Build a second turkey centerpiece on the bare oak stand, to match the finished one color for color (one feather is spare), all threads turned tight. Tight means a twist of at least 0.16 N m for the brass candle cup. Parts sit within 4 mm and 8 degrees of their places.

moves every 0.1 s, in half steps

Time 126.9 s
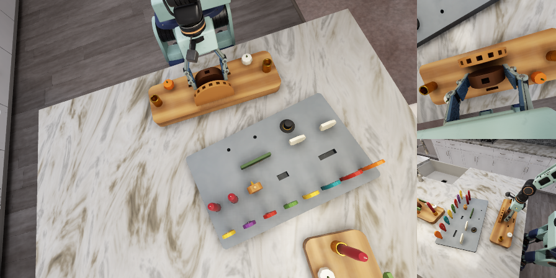C569 R475655352505598482403500475087e464517417

R500510500e511504495
R500510500e511504495
Re505502497
hold
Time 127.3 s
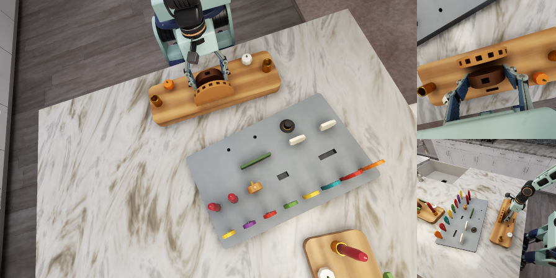C569 R475657352505598482403500475087e466517416

hold
R500502500500500500510
R500502500500500500509
hold
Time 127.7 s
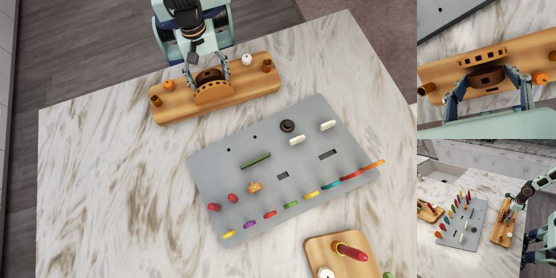C569 R475657352505598482403500475096e466517416

hold
R500490500
R500474500500502500500
R503452493500504500500
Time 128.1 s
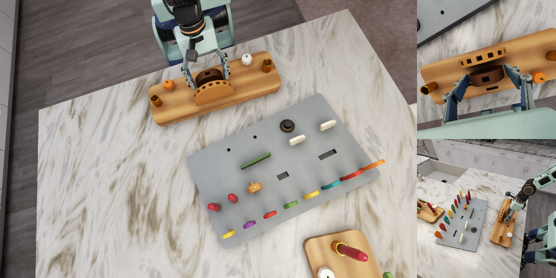C569 R475653352505598482403500476096e465517418

R509432485502510499500
R514418470503518498500
R522412456505526497500
R526418446505532497500
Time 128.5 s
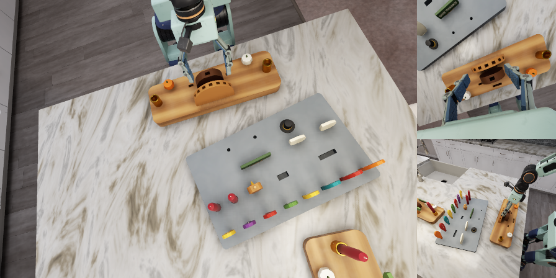C569 R479636345504599484400503491096e461514425

R531422441507536496500
R531432441507536496460
R532442438507538496460
R532454438505538497460
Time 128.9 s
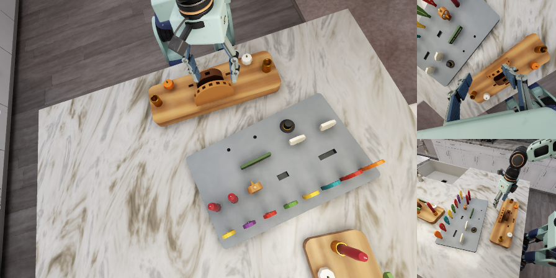C569 R485621332503599487402506519078e466516421

R532466438505538497460
R531482441505536497460
R530496439505536497462
R532510438505536497500
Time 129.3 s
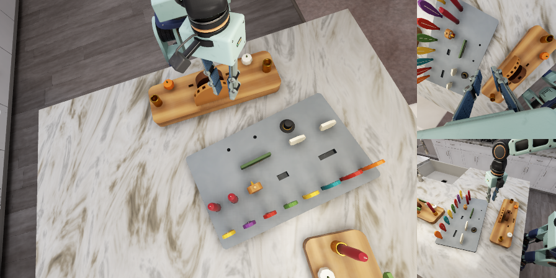C569 R492618319502600491411506545022e475522410

R531524441505536497500
R531538441503538498500
R530550442503536498500e549556439
R530562439504538500500e548566433
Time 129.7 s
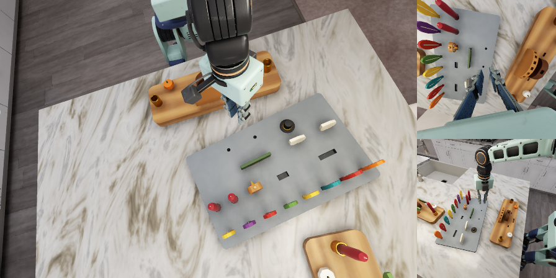C569 R498627306501600495427504568020e486533396

R531574441504536500500e539572434
R530580442502536499500
R528584443502536499500
R527584448502532499500
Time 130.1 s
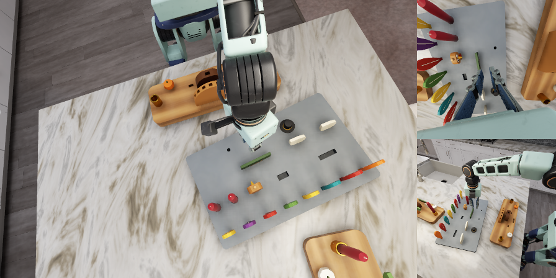C569 R505644294500600499448501586020e493550381

R523580457502526499500
R515564472500518500500
R508546483
R505524492497502499500
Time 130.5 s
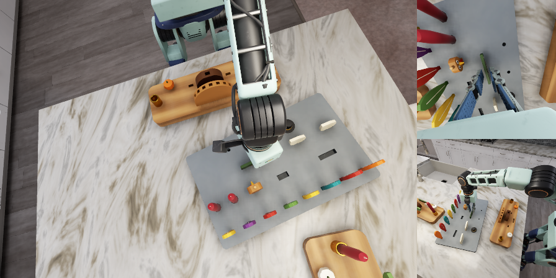C569 R508657288499600500458499591020e495564372

R501508497
hold
hold
R501508502
